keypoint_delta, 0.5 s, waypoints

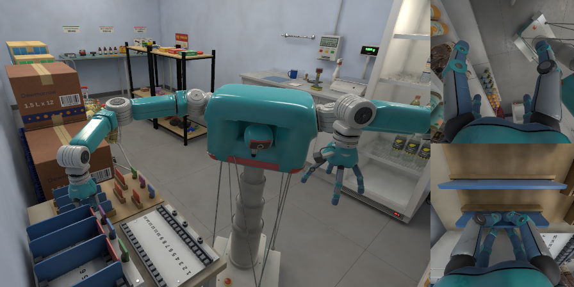R -418 600 659, 1 100 0, 100 -1 -9, 9, tips 0 -11 123, 10 0 124, 0 11 124, -11 0 124. L 334 394 559, 0 100 0, -96 0 29, 126, tips 0 73 123, 73 0 123, 0 -73 123, -73 0 123. Base. Camera 1485, 1 45 89, 100 -3 0

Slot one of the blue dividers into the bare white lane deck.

R500465501509500499492500500t500525481i464500469m500466470r536500468 L500500500
